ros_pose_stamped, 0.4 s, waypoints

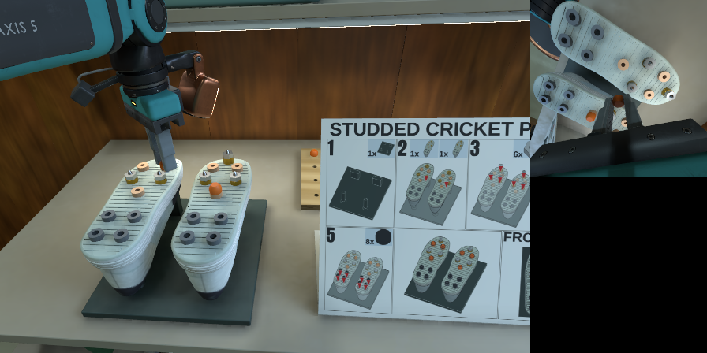R 432 -194 195, -1 -2 -100, 89 46 -1, 20. Base. Camera -83 -265 478, 82 -15 -55, -21 -98 -5
pose: {position: {x: 0.4320, y: -0.1940, z: 0.1949}, orientation: {x: 0.518, y: 0.855, z: -0.009, w: 0.001}}
gripper: {position: 0.0196}
base: {forward: 0.0000, left: 0.0000, turn_left: 0.000}

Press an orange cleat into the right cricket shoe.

pose: {position: {x: 0.4266, y: -0.1387, z: 0.1845}, orientation: {x: 0.518, y: 0.855, z: 0.001, w: 0.000}}
gripper: {position: 0.0089}
base: {forward: 0.0002, left: 0.0000, turn_left: 0.000}
